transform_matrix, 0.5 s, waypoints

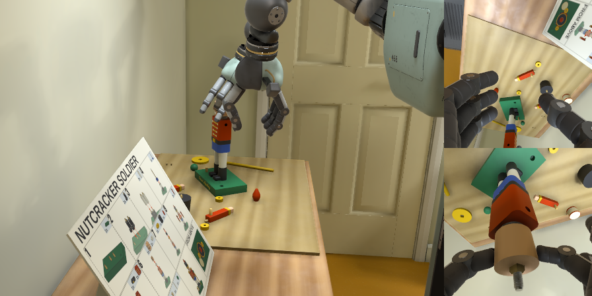R 551 -199 235, 40 -10 -91, 40 91 8, 37, tips 0 -30 129, 23 80 144, 0 24 131, -23 78 145. L 516 180 302, 3 -24 -97, 100 9 1, 45, tips 0 33 145, 23 -30 146, 0 -30 146, -23 -30 146. Base. Camera 668 1179 590, -8 -94 -32, -100 8 2
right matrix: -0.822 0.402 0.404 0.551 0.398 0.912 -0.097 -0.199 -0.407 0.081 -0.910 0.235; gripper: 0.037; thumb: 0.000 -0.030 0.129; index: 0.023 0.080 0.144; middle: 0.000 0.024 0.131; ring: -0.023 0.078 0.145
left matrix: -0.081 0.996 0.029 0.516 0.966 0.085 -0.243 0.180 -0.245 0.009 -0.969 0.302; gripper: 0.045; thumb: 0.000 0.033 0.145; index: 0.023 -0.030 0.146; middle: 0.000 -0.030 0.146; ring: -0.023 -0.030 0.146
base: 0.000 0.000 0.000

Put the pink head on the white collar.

right matrix: -0.822 0.402 0.404 0.550 0.398 0.912 -0.097 -0.199 -0.407 0.081 -0.910 0.235; gripper: 0.044; thumb: 0.000 -0.035 0.129; index: 0.023 0.082 0.144; middle: 0.000 0.029 0.131; ring: -0.023 0.079 0.145
left matrix: -0.082 0.996 0.029 0.516 0.966 0.087 -0.242 0.180 -0.244 0.008 -0.970 0.302; thumb: 0.000 0.032 0.144
